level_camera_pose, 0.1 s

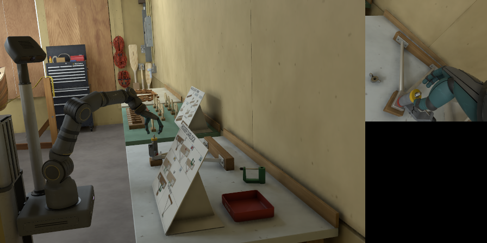R -166 419 1724, 0 100 1, 100 0 -8, 40, tips 13 13 105, 18 65 106, 3 66 105. Base. Camera 587, -1 21 98, 100 6 0
R458605681500600501600500492040t500500500i500500500m500500500 B500500500

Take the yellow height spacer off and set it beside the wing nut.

R458612680500600501600500492033t500503500i500496499m500498500
